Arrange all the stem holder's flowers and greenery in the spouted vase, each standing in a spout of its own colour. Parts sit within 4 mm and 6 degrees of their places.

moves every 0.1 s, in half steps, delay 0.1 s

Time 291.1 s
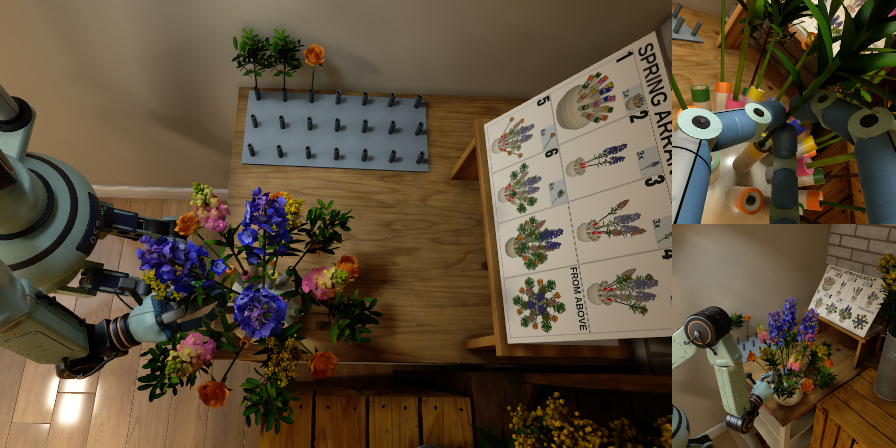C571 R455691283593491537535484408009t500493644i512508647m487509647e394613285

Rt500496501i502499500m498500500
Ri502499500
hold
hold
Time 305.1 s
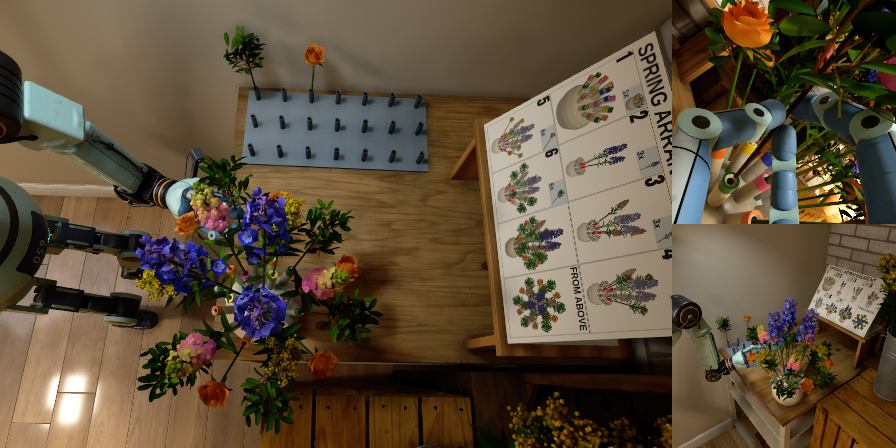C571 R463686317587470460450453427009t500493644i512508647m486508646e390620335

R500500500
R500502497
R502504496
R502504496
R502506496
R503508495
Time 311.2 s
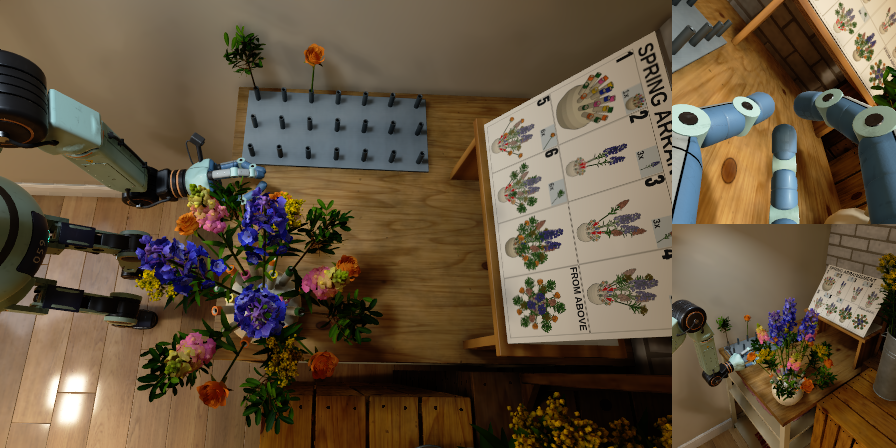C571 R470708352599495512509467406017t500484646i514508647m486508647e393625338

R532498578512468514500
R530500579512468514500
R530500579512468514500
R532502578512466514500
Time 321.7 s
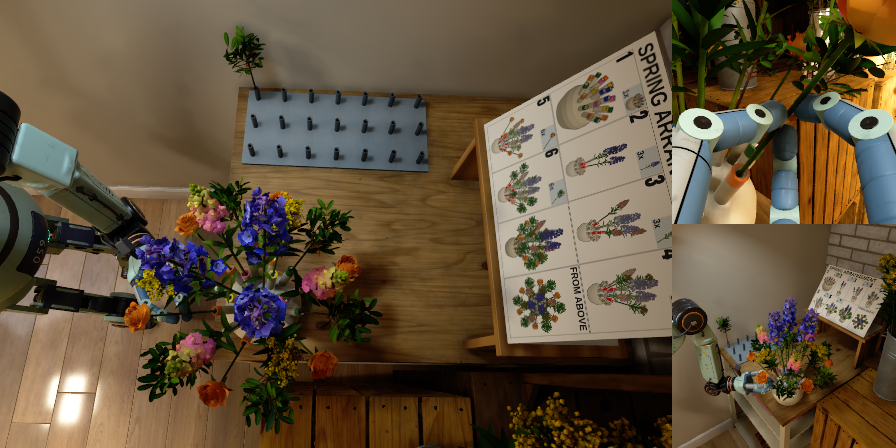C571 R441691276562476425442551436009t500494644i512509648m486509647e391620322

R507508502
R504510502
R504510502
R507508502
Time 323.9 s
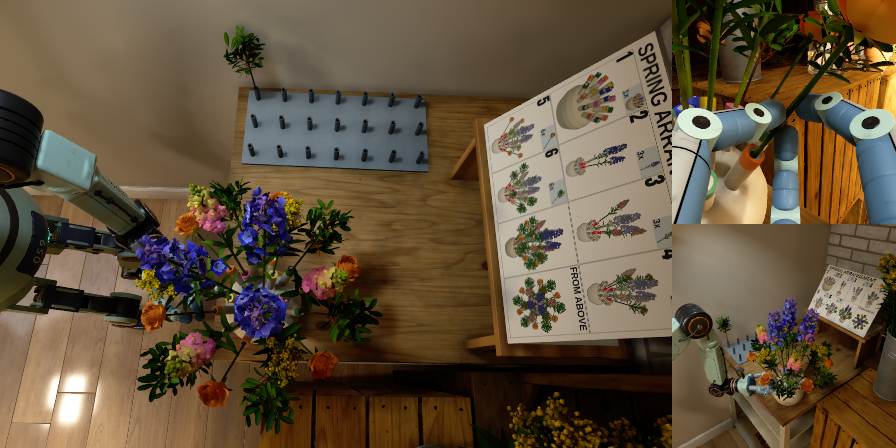C571 R445697276562476425442551436013t500491644i513510648m486510647e395626323

hold
Rm501499500
R498500501m503498500
R492502509
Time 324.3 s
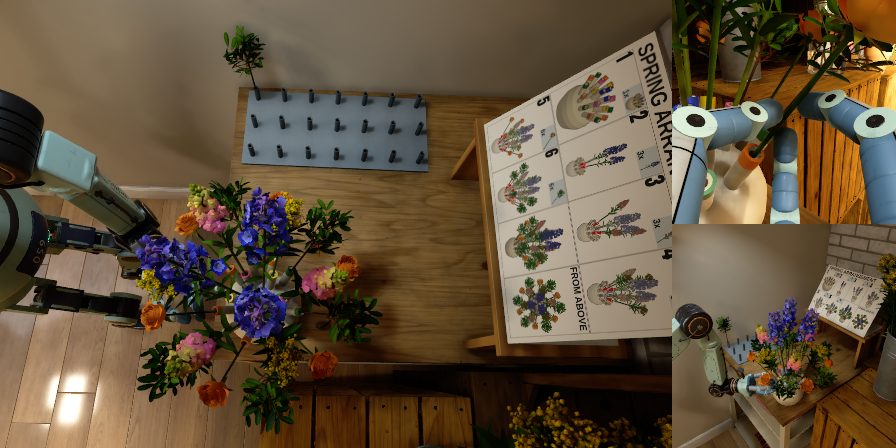C571 R445697277562476425442551436015t500490644i515511648m485510647e395626323

R485504520
R482508531498498501500
R482512541498494504500t500497501
R491514560495484509500t500495502i500499499m499500500
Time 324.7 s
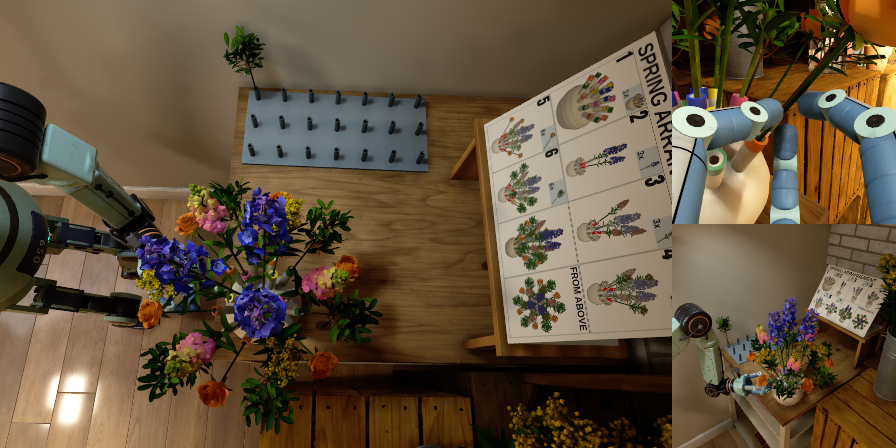C571 R441699283564476427443549434014t500490644i515511648m487509647e395627327

R499514579492476512500t500494502i500498499
R505514590490472513500
R509512594490470516500
R511510598490466516500t500499501m500499500
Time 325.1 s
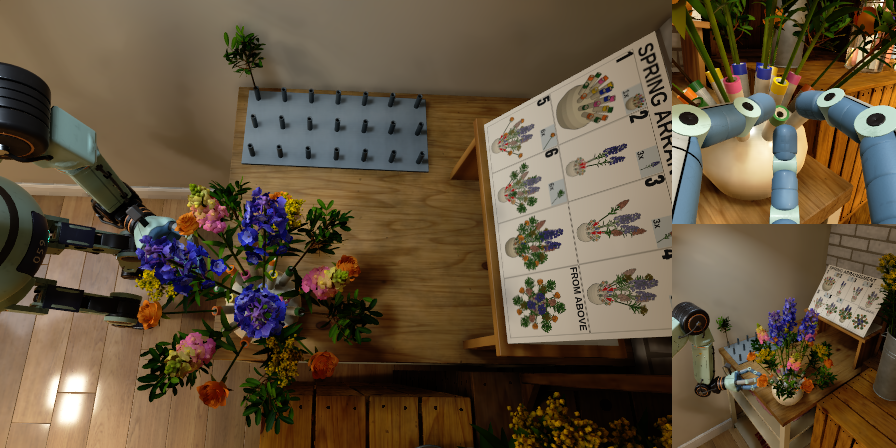C571 R442702302579480443453539421018t500484646i515509647m486509647e395627336

R514510598492466515500
R514510598492466515500i499500500
R515510599490466513500
R514508601490464513500
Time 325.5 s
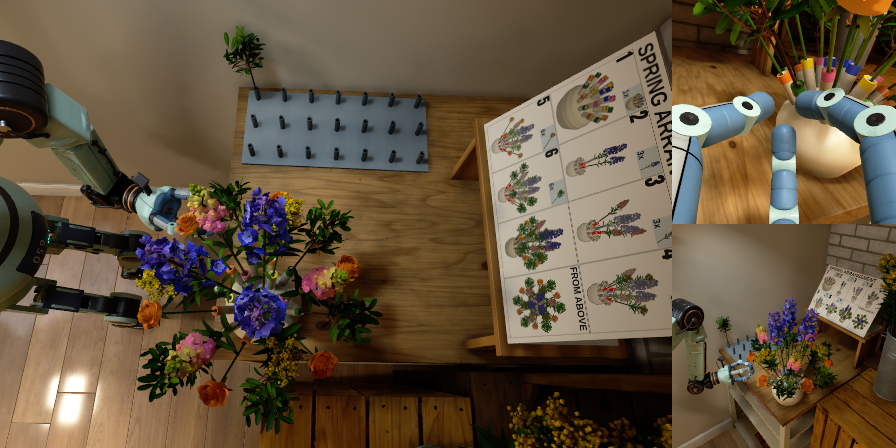C571 R445704325593486465471529409017t500484647i515509647m486508647e393626343

R514508601492464512500
R514510601492466512500
R514512601491466511500
R514512601491464511500
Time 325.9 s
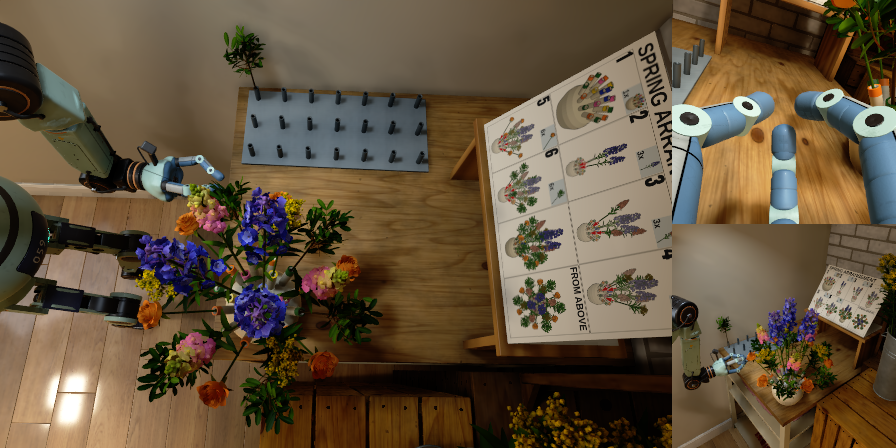C571 R448706348599493490492521403017t500484647i514509647m486508647e390624349

R512512602489464512500
R511512600489464512500
R510512602489464509500
R510512602489464509500
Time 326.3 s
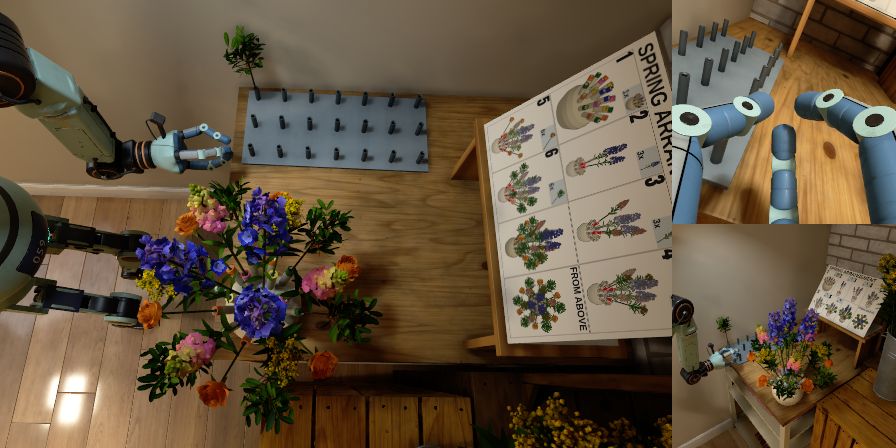C571 R450709371599500516516513402017t500484647i514509647m486508647e387623352

R510512602488464510500
R510512602488462510500
R508512600488464510500
R508510593489468509500
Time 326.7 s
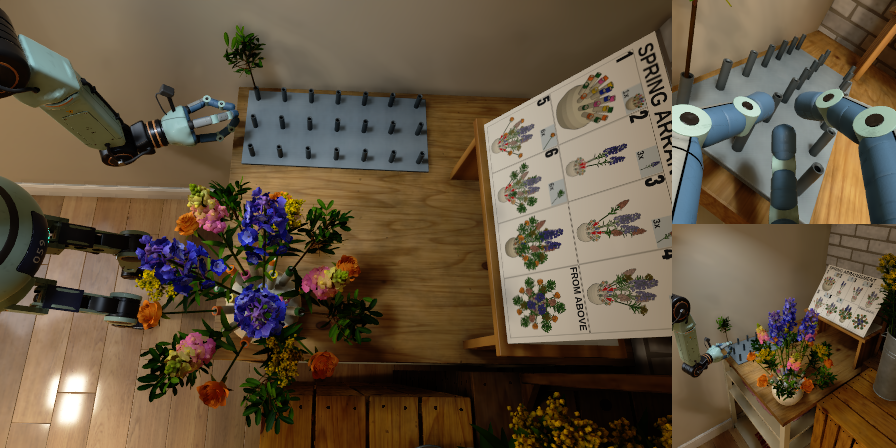C571 R452713394591509541540507409017t500484647i514509647m486508647e385621355

R509508579491472508500
R512508555492480506500
R514504532495488504500
R510502515
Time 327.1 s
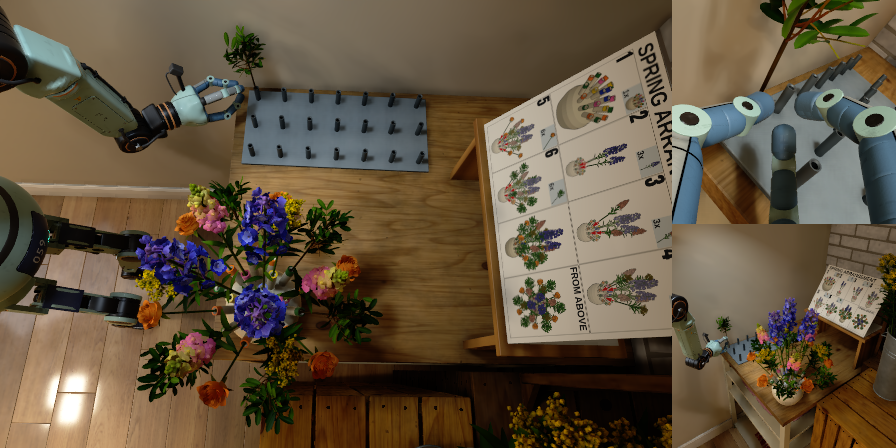C571 R453714407583515553553504415017t500484647i514509647m486508647e385621356

hold
hold
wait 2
R505500503
R511500509
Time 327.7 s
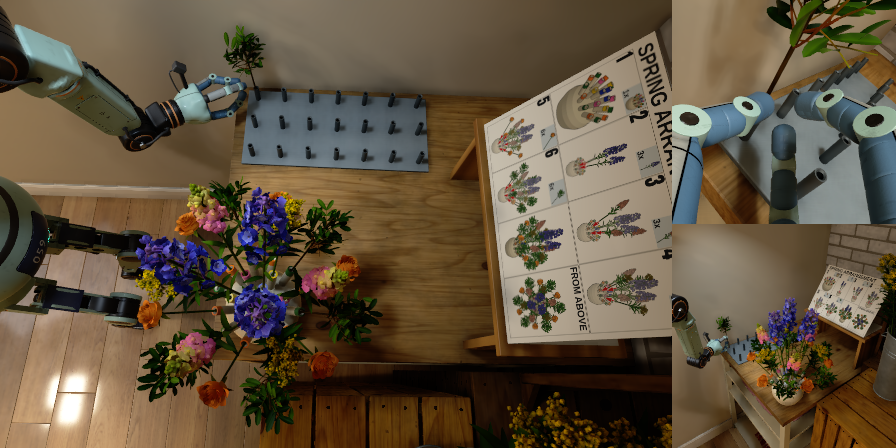C571 R454715408583516554554504416017t500484647i514509647m486508647e385621356

R518500516497498500500
R525502521496498498500
R529504522
R528504521497500500500
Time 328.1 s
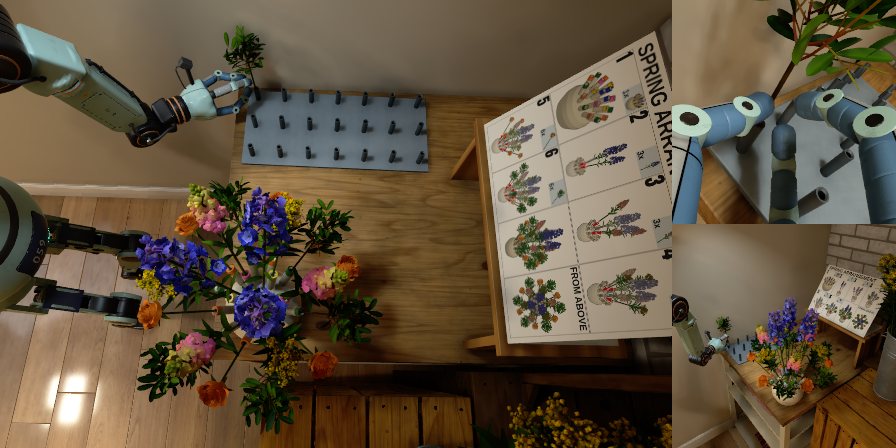C571 R458715411583516554554502416017t500484647i514509647m486508647e386623357

R523502515
R515502508
hold
hold
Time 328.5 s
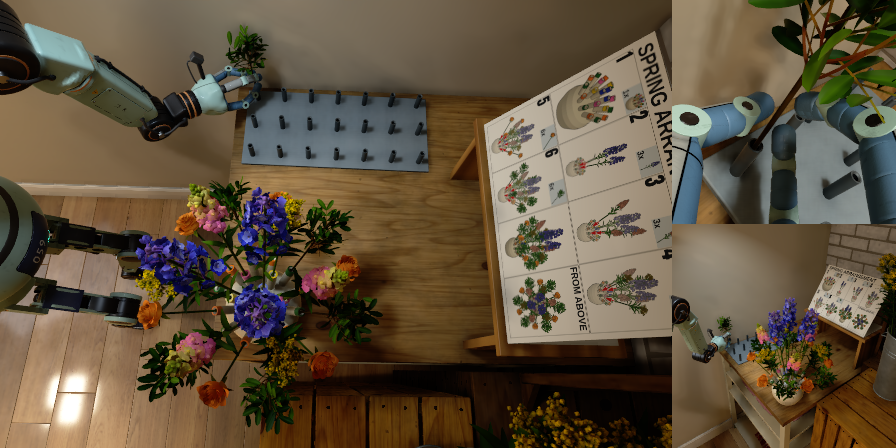C571 R463715414583516554554501416017t500484647i514509647m486508647e386625358

R500500500
hold
hold
R498500501
R498500504
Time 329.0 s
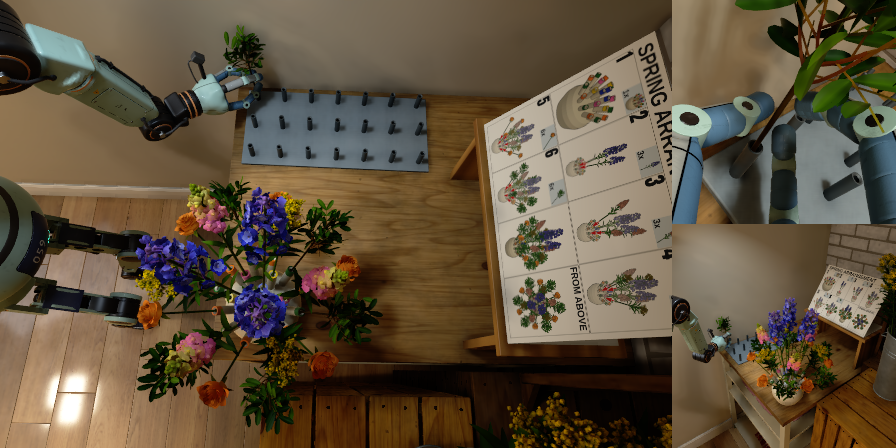C571 R463716415583516554554501416017t500484647i514509647m486508647e386625358

hold
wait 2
Rt500509497i498498500m501500500
Rt500510496
Rt500510496
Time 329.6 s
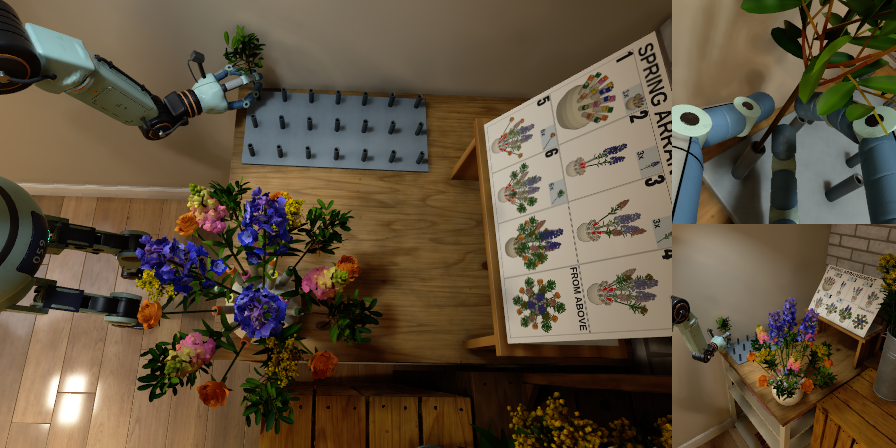C571 R463716415583516554554501416013t500488645i513508647m486508647e386625358

Rt500510496i498499500
Rt500510495i498499499
R499500498t500510495i499498499
Rt500510494
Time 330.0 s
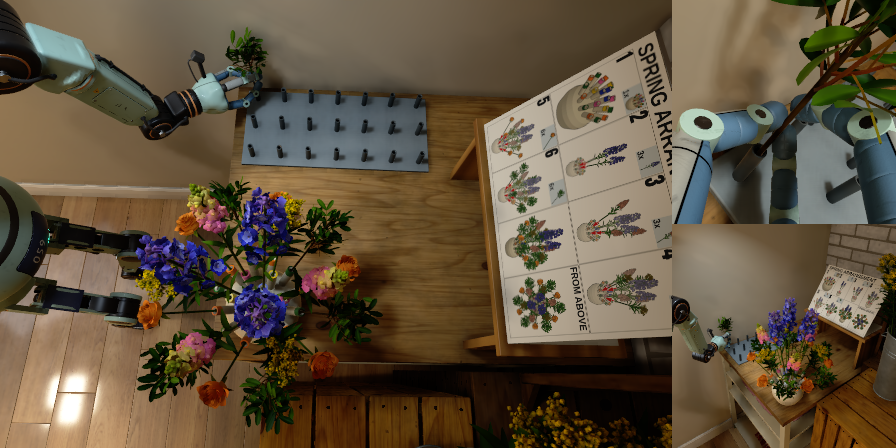C571 R463716415583516554554501416006t500496643i511507647m487508647e386625358

Rt500510493i501498499m500499500
Rt500511493i503498500m500498500
Rt500510493i504498500m499497500
hold
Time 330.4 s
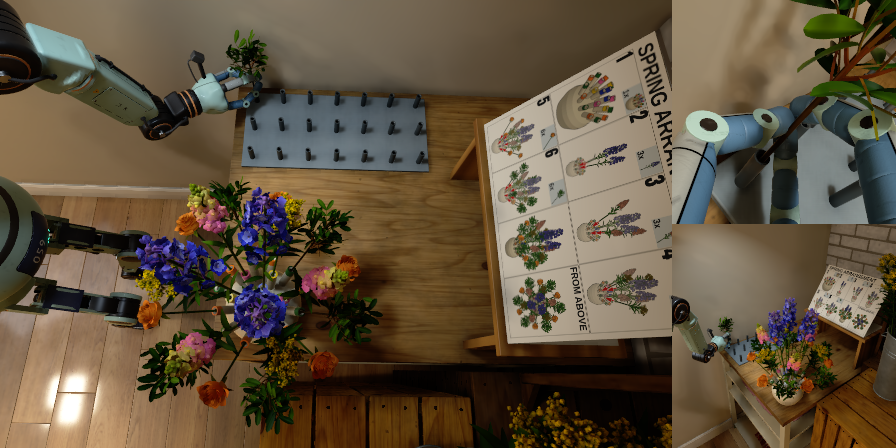C571 R463716415583516554554501416004t500500640i511507646m487509647e386625358

hold
R501500504
R505500509
hold
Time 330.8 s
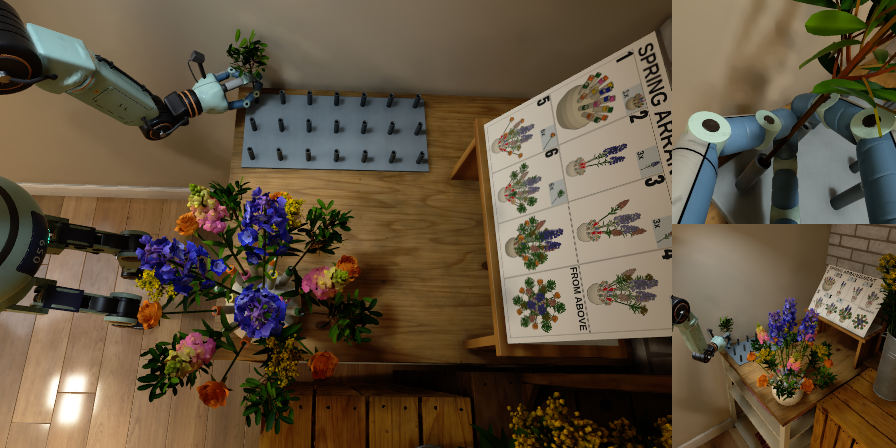C571 R463716416583516554554501416006t500502639i513507646m487509647e386625359

Ri498499501m500498499
R500498500i497498500m500497498
Rm501495498
Rt500492504i500499500m499496499
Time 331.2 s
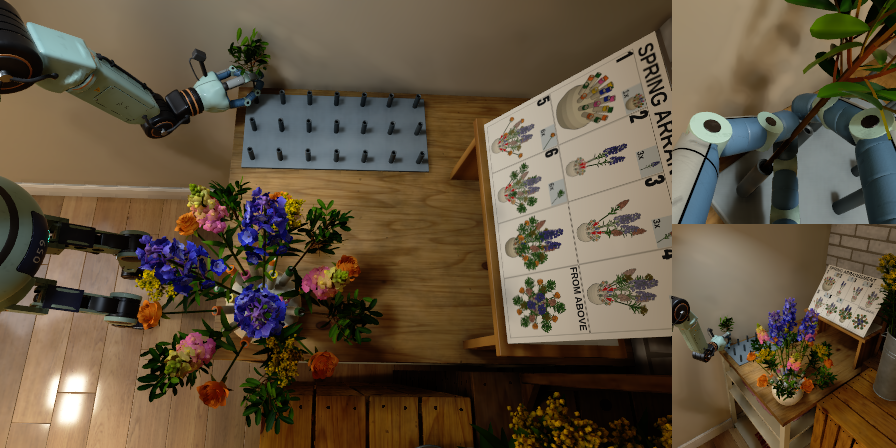C571 R463716416583516554554501416007t500503638i511508647m486509646e386625359

Rt500495500i502501500m497495499
Rt500495501i503501500m496496500
Rt500495501i503502500m497500501
Rt500494502i502501500m498504502
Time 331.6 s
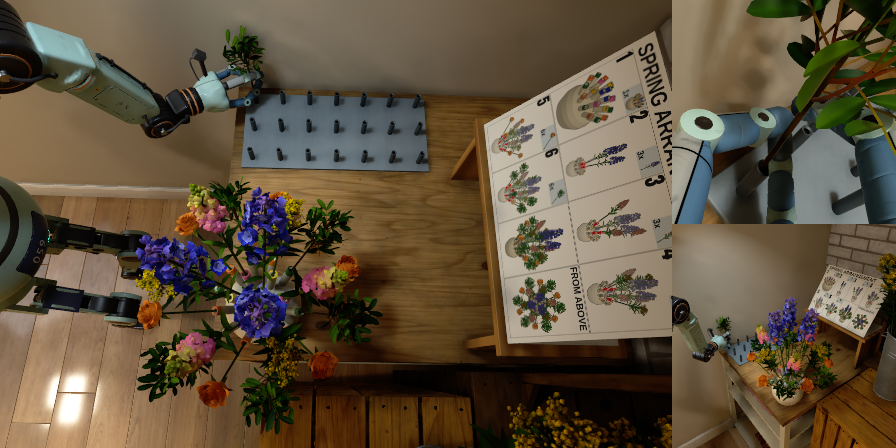C571 R463715416583516554554501416007t500498640i513508647m484505646e386625359

Rt500493502m499507502
Rt500493502i501501500m499507502
Rt500493502m501503501
Ri499500500m501499499
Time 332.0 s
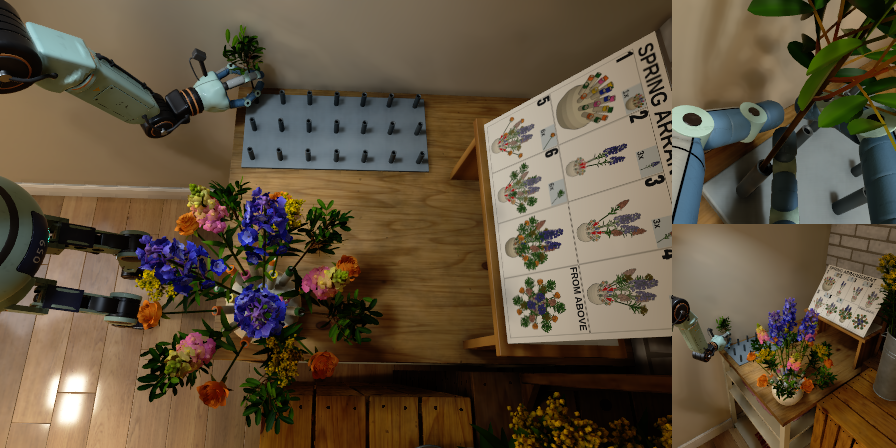C571 R463715416583516554554501416017t500489642i514509647m484512648e386625359

Rm502497499
Ri499499500m501497499
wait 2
R505500493
R508500485
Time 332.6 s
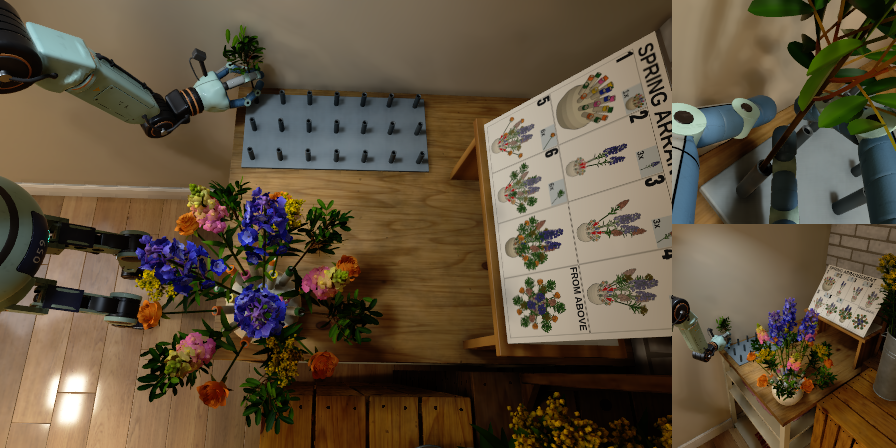C571 R463715416583516554554501416017t500485643i513509647m485509647e386625359

hold
R502500496t500498502i501500500
Rt500497503
Rt500497503
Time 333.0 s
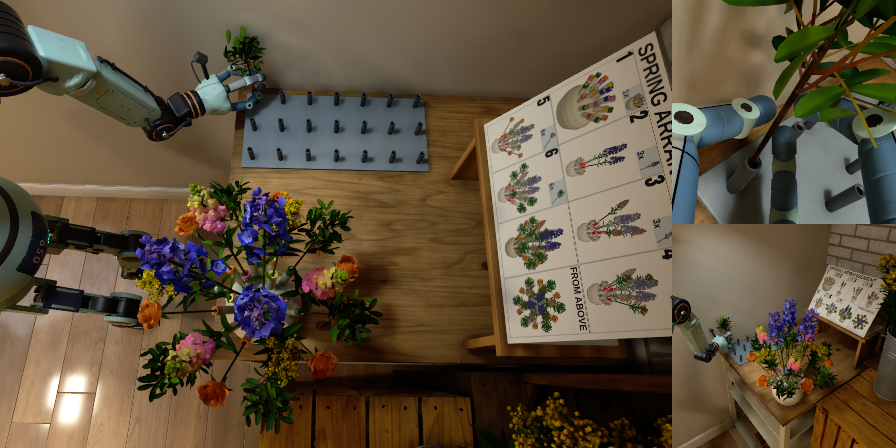C571 R464715414583516554554501416017t500484644i514509647m485509647e387625358

hold
R497500497499498498500t500498501
R492500494497498497500t500499500
R489500493497500497500
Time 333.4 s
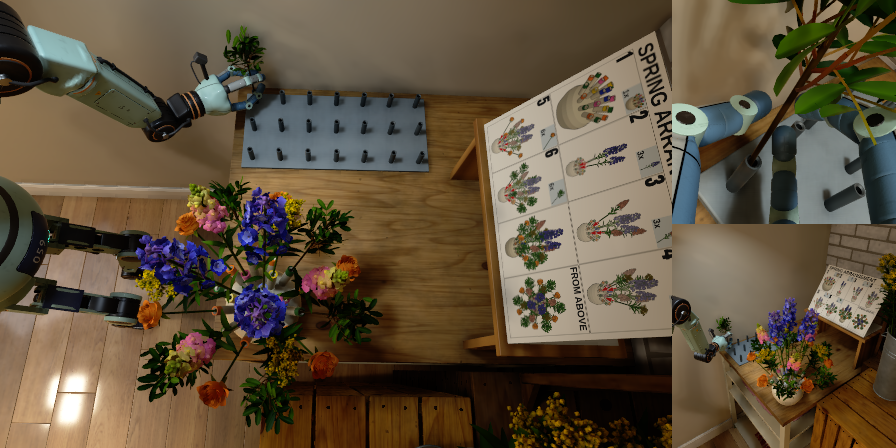C571 R464715414582516554555500417020t500481647i514509647m485509647e387625357

R489502493496500498500
R489502493
R489500493499500498500
R492500499
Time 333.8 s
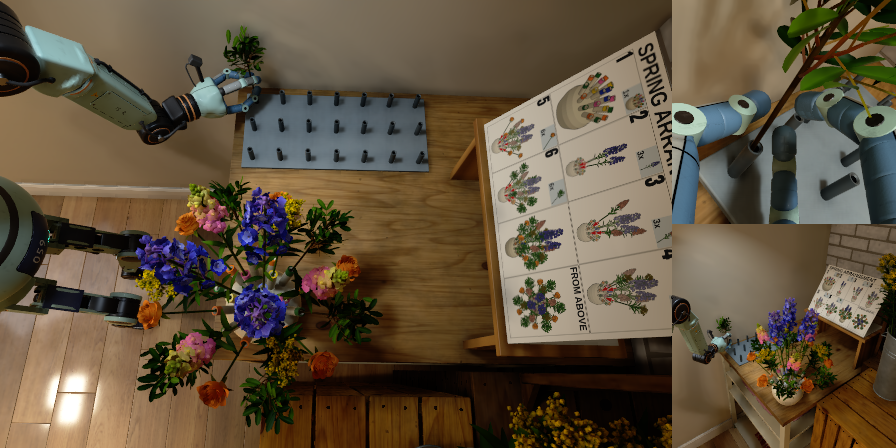C571 R461716412583516554555497417020t500481647i514509647m485509647e386624357

R495500504
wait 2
R500500500
hold
Rt500504501i497498500m502499500
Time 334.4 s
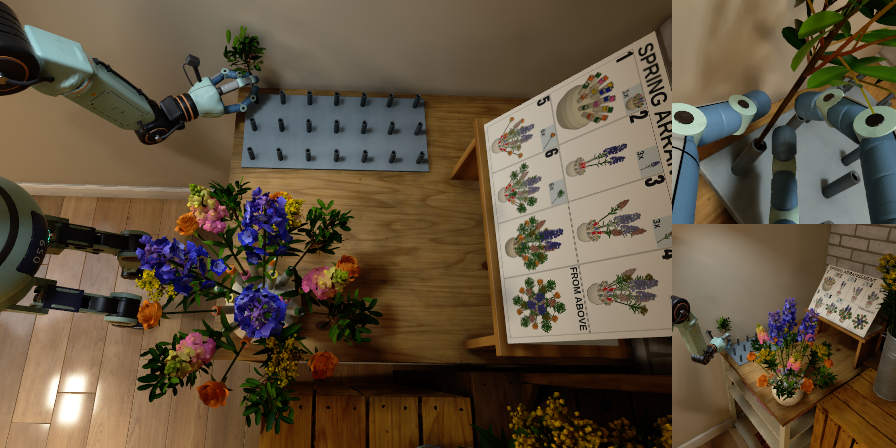C571 R461716413583516554555497417020t500481647i514509647m485509647e386624357

Rt500509497
Rt500510497
Rt500511495
Rt500509496
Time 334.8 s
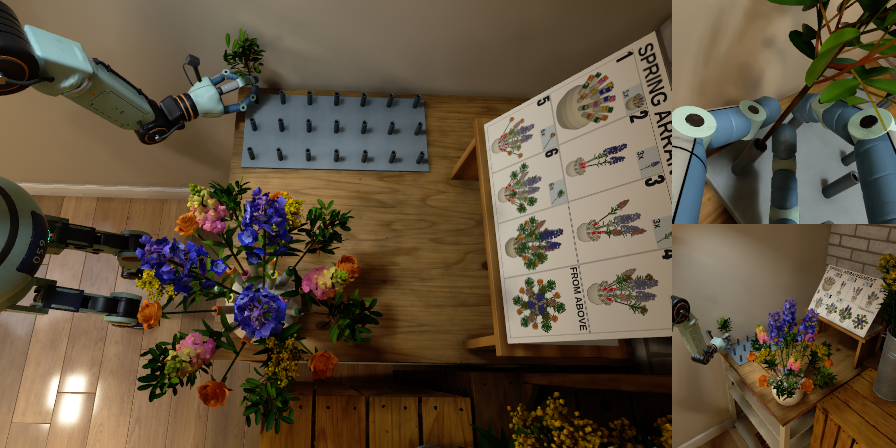C571 R461716413583516554555497417010t500491644i512507647m486509647e386624357

Rt500509496m500499499
Rt500509496i500498499m500497499
Ri501497499m501496499
Rt500508496i503495499m501494499
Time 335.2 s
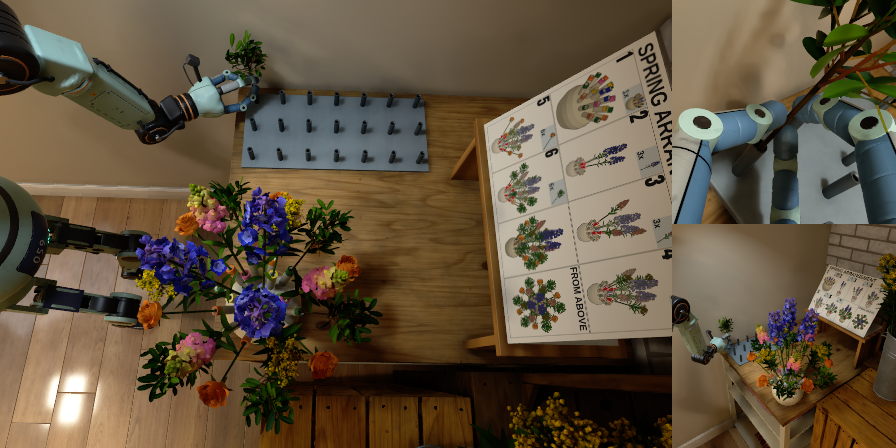C571 R461716413583516554555497417009t500494644i512509647m486509647e386624358

Ri502494499m501493498
Rm501492498
hold
hold
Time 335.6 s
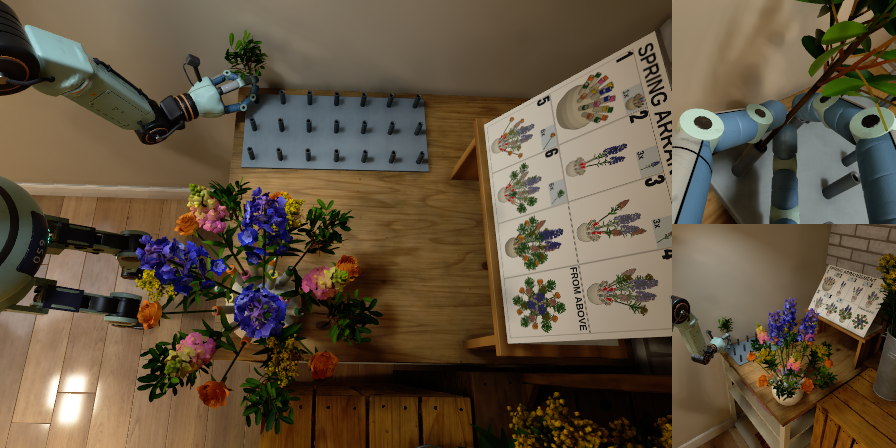C571 R461716413583516554555497417009t500493644i513507647m487508647e386624358

R501500502
R505500503
hold
hold
hold
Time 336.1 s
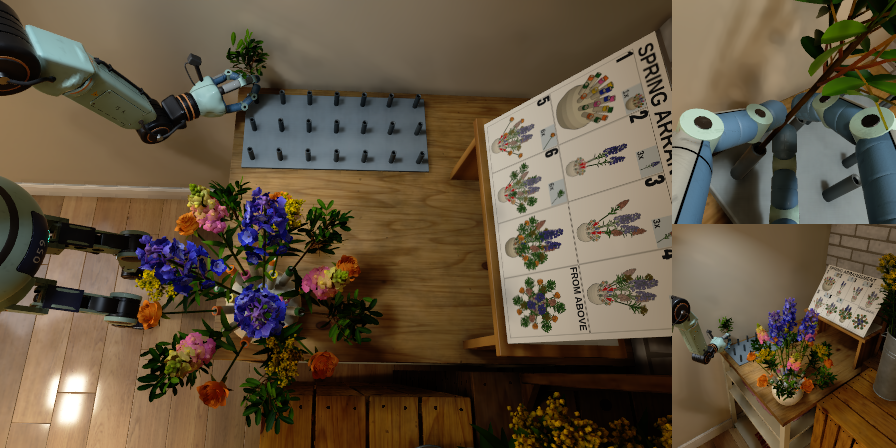C571 R461716413583516554555497417009t500493644i513507647m487508647e386624358

Rt500496499i503502500m501500500
Rm501500500
Rt500496500m500499500
Rt500495500i502501500
Rt500494500i500499500m499500500
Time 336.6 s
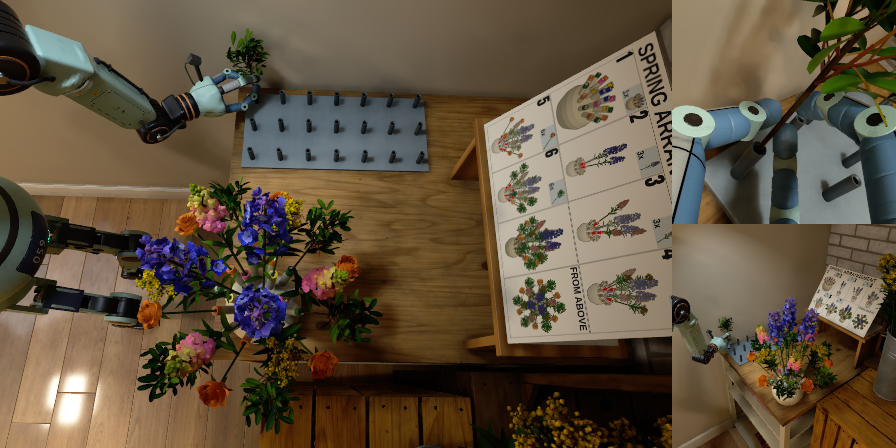C571 R461716413583516554555497417014t500489644i515509647m487508647e386624358

Rt500495501i499499500
Rt500496502m499501500
hold
Rt500498502
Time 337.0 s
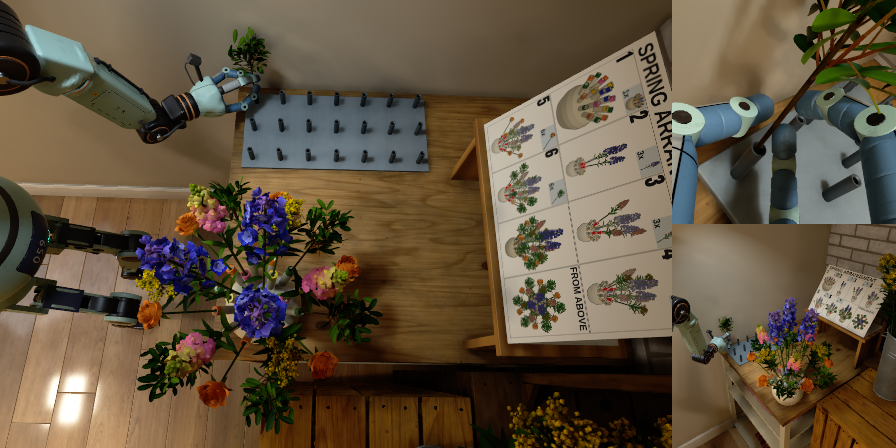C571 R461716413583516554555497417018t500483645i515508647m486508647e386624358

Ri500501500m499500500
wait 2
R503500495
R507500489
hold
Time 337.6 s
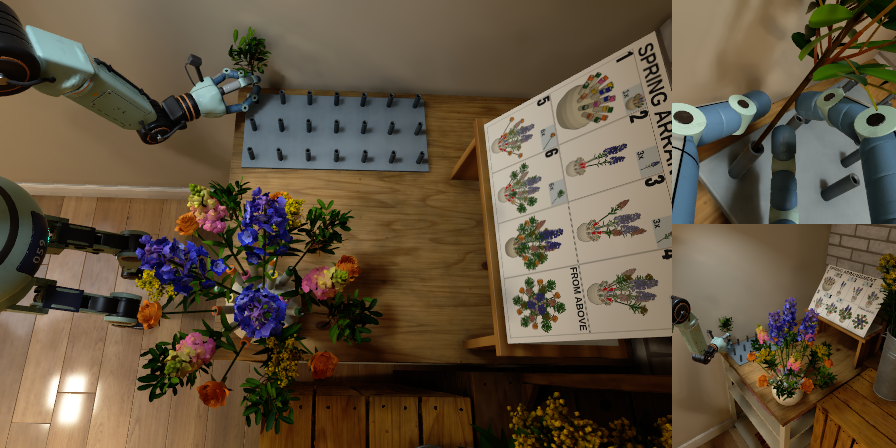C571 R462716412583516554555497416020t500481647i515509647m485508647e387624357

R502500499
hold
R500500500
hold
R497500503503500503500
R494500505507500505500
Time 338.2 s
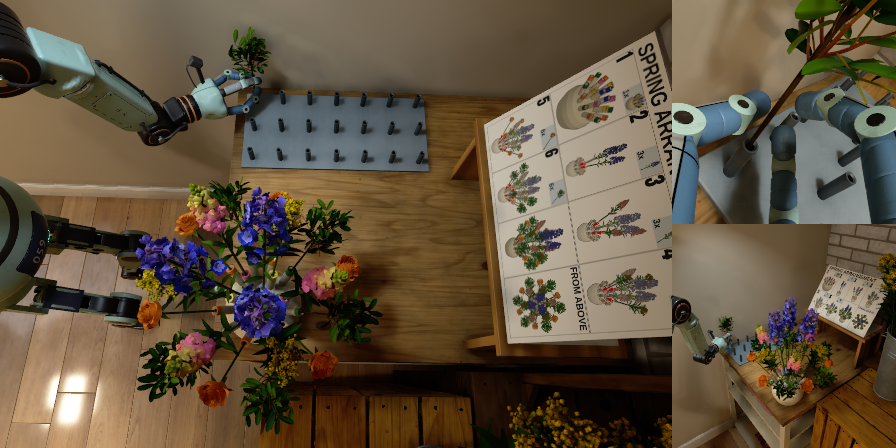C571 R462716412583516554555499416020t500481647i515509647m485508647e387624357

hold
hold
hold
Rt500507499i497498500m501499500
Rt500509497
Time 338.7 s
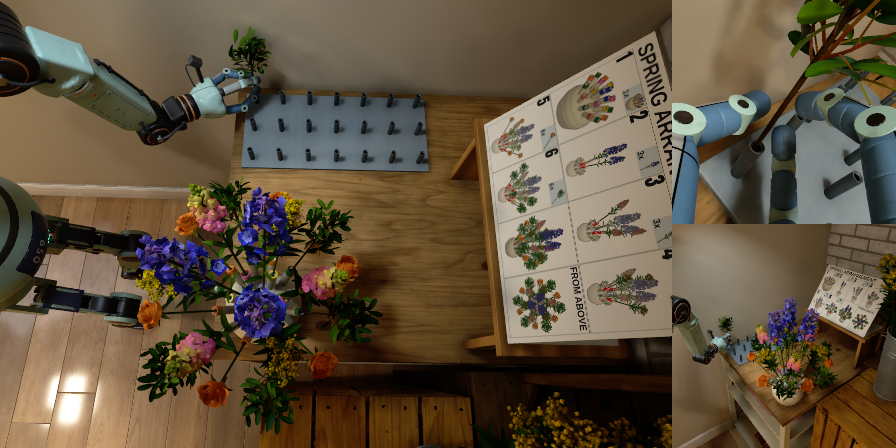C571 R462716412582516554555501416018t500482646i514509647m485508647e387624357

Rt500509497
Rt500509496m501500500
R498500501t500508497
Rt500507498i499498499m501500500
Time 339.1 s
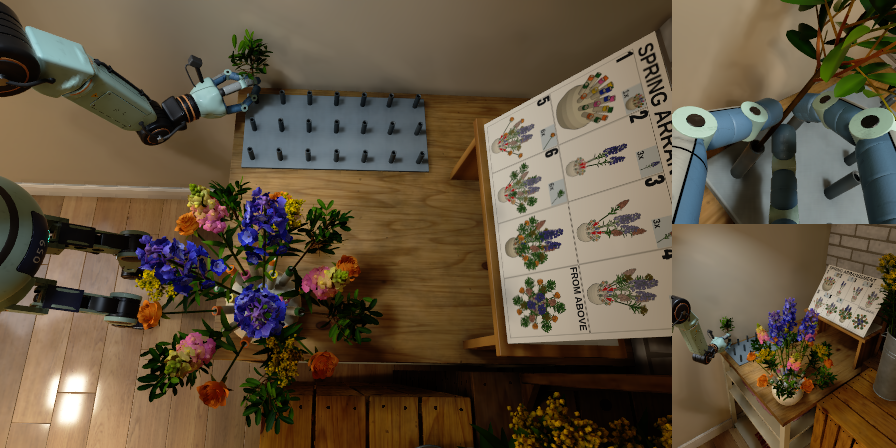C571 R461716412582516554555501416011t500492644i512508647m486509647e387624357

Rt500507498i499496498m502498499
Rt500507498i498494498m502497499
Rt500508496i498492497m502495498
Ri497491497m502494498
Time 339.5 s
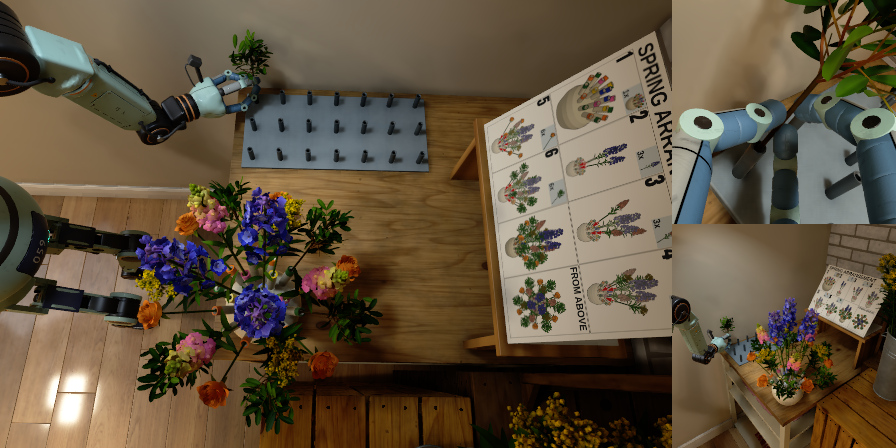C571 R461716413582516554555501416010t500493645i512509647m487509647e387624357

Ri496491497m502493498
hold
R502498499
R501488502
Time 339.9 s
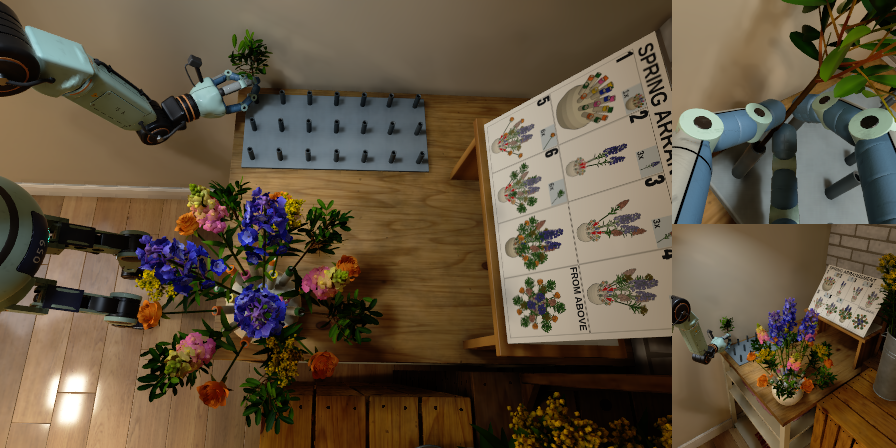C571 R461716412582516554555501416009t500492645i512508647m487508647e387624357

R501476502
R500462500
R502454499
R502452499
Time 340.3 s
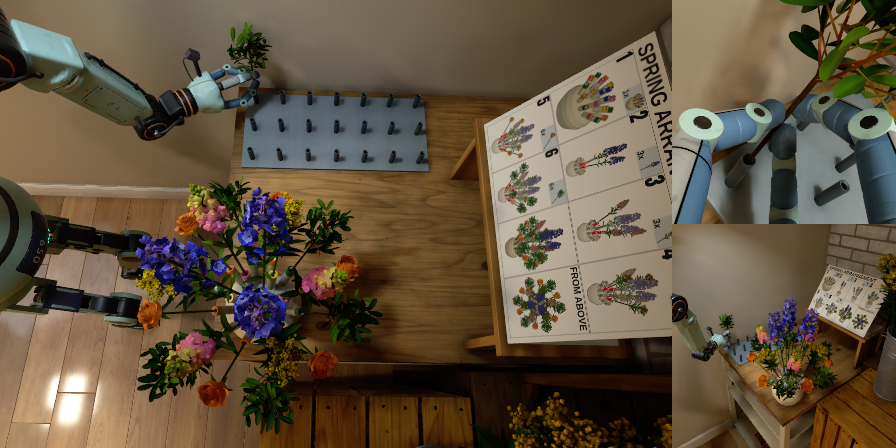C571 R462708413582516554555501416009t500492645i512508647m486508647e383619355

R499460496m500500499
R495470481500500497500
R489480465499500493500m501499499
R481486440498498488500i497494498m501495499
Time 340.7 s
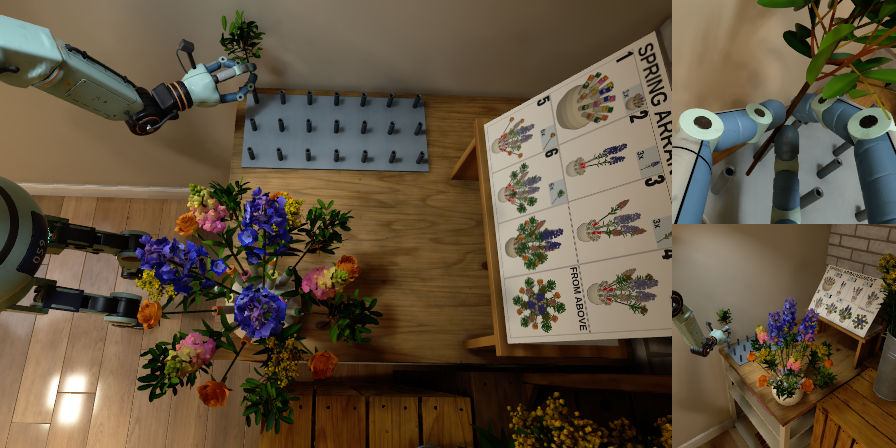C571 R460701409583514554555499417010t500493644i512507647m487511647e380613351

R475492417497496487500i497495498m501492499
R471494407496494485500i498496498
R469494404496494483500
R469498401496496483500
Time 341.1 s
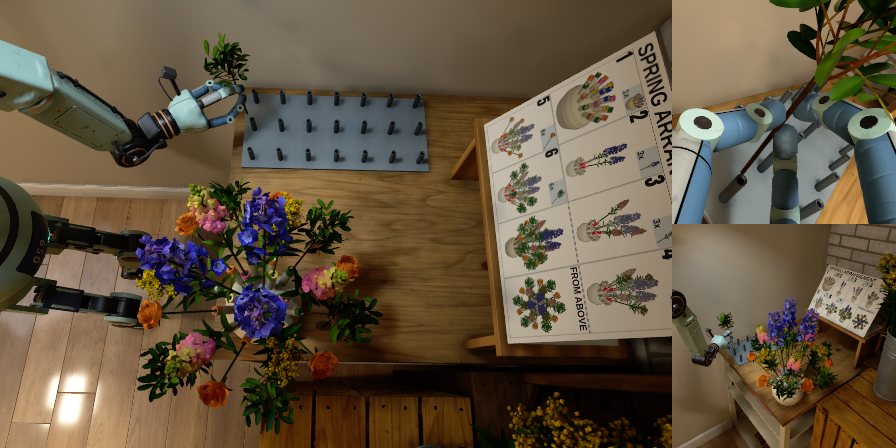C571 R454699389582507557558491419009t500493644i512508647m486509647e381611341

R472498401496498483500
R472496401496498483500
R470496399496498483500
R469496401496498483500
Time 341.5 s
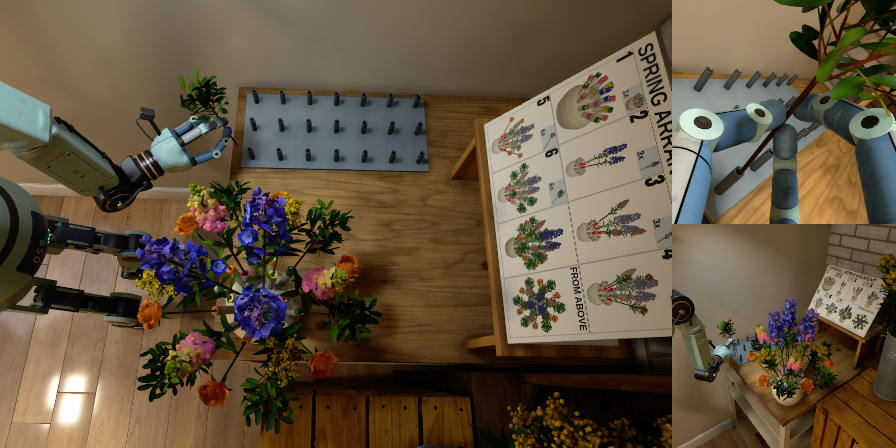C571 R448698367581499558557481420009t500493644i512508647m486509647e385612328

R469496401496498483500
R470496399496500483500
R470496399495500481500
R470496399495500481500
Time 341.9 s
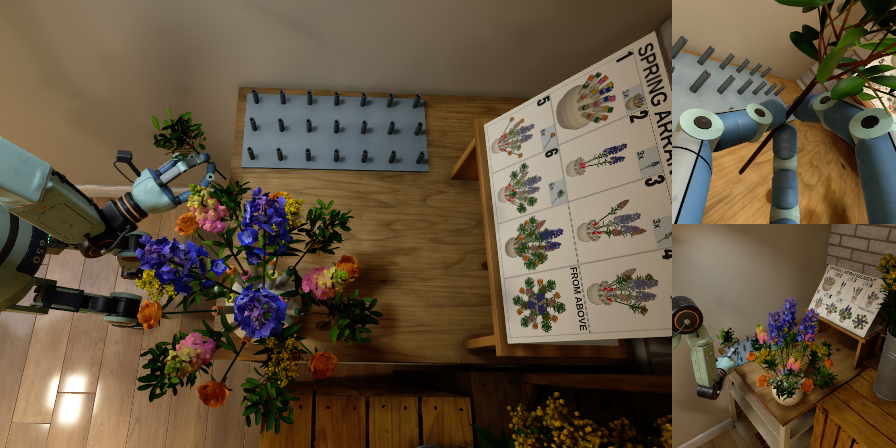C571 R441696346580491559554471421009t500493644i512508647m486509647e387615312

R470496399496500483500
R472494398496500483500
R476490400496500483500
R480488399496500483500
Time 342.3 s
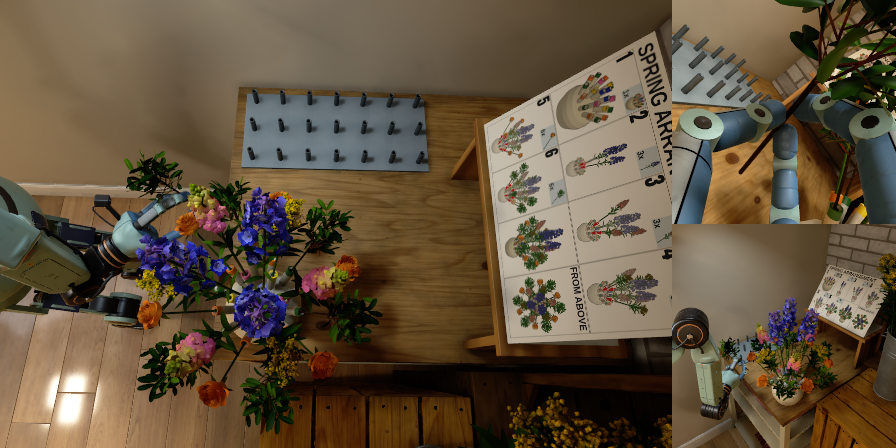C571 R435695324579482559550461422009t500493644i512508647m486509647e384619295

R486486399496500485500
R497482400496500485500
R506478404496498485500
R513478413497498490500
